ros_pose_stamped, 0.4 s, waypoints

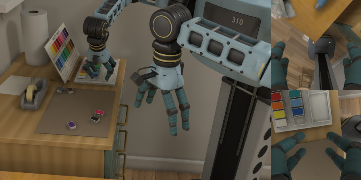R 290 -415 874, -23 -22 -95, -69 72 0, 40, tips 19 -28 131, 19 28 131, -19 28 131, -19 -29 131. L 431 92 1027, 0 0 -100, 0 -100 0, 112, tips 19 66 131, 19 -66 131, -19 -66 131, -19 66 131. Base. Camera 872 551 1446, -54 -68 -49, -80 59 6
right_pose: {position: {x: 0.2904, y: -0.4146, z: 0.8745}, orientation: {x: 0.367, y: -0.916, z: 0.059, w: 0.148}}
right_gripper: {position: 0.0403}
right_thumb: {thumb_x: 0.0186, thumb_y: -0.0283, thumb_z: 0.1312}
right_index: {index_x: 0.0186, index_y: 0.0282, index_z: 0.1310}
right_middle: {middle_x: -0.0186, middle_y: 0.0280, middle_z: 0.1311}
right_ring: {ring_x: -0.0186, ring_y: -0.0286, ring_z: 0.1311}
left_pose: {position: {x: 0.4310, y: 0.0923, z: 1.0270}, orientation: {x: -1.000, y: 0.000, z: 0.000, w: 0.002}}
left_gripper: {position: 0.1117}
left_thumb: {thumb_x: 0.0186, thumb_y: 0.0661, thumb_z: 0.1310}
left_index: {index_x: 0.0186, index_y: -0.0661, index_z: 0.1311}
left_middle: {middle_x: -0.0186, middle_y: -0.0661, middle_z: 0.1311}
left_ring: {ring_x: -0.0186, ring_y: 0.0661, ring_z: 0.1310}
base: {forward: 0.0000, left: 0.0000, turn_left: 0.000}

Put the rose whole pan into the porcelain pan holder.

right_pose: {position: {x: 0.3717, y: -0.2767, z: 0.8546}, orientation: {x: 0.337, y: -0.929, z: 0.052, w: 0.148}}
right_thumb: {thumb_x: 0.0186, thumb_y: -0.0284, thumb_z: 0.1311}
right_index: {index_x: 0.0186, index_y: 0.0281, index_z: 0.1309}
right_middle: {middle_x: -0.0186, middle_y: 0.0284, middle_z: 0.1311}
right_ring: {ring_x: -0.0186, ring_y: -0.0284, ring_z: 0.1314}
left_pose: {position: {x: 0.4315, y: 0.0929, z: 1.0267}, orientation: {x: -1.000, y: 0.000, z: 0.001, w: 0.001}}
